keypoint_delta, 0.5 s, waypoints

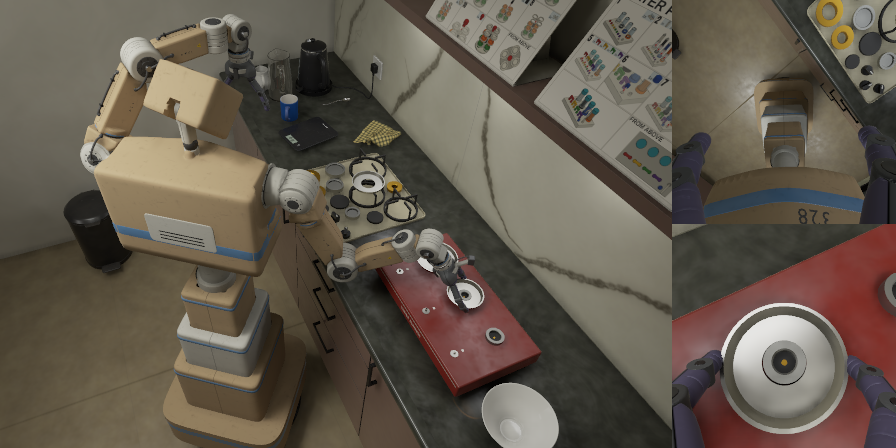R 424 1236 927, 57 82 -7, -13 0 -99, 104, tips 0 -61 147, 0 60 147. L -258 878 1370, 0 100 0, 97 0 -23, 126, tips 0 75 146, 0 -74 147. Base. Camera 1333, 2 72 70, 100 -3 0

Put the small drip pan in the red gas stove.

R500507500501500504499500495t500498500i500502500 L500500500 B500500500
